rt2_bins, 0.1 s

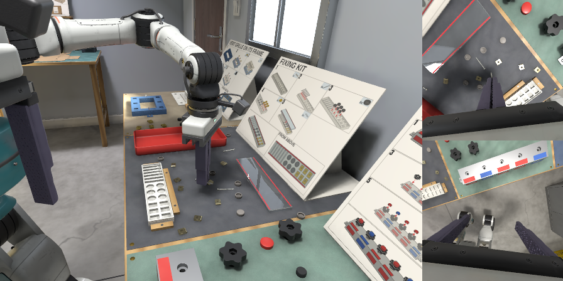R 341 -150 213, 0 0 -100, 0 -100 0, 128. L 468 237 42, 0 0 -100, -16 -99 0, 2. Base. Camera 567 -304 412, -13 89 -44, 99 16 3

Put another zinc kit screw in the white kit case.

0 128 128 128 128 128 128 0 120 129 129 127 128 89 254 128 128 128
